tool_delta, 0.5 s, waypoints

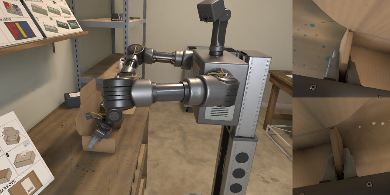R -213 582 1163, -54 84 6, 11 0 99, 9. L -240 581 929, -54 84 6, 11 0 99, 9. Base. Camera 1437, 1 35 94, 100 -3 0

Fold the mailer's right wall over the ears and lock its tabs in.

R509511504501505499497 L506510503501504500495 B500500500
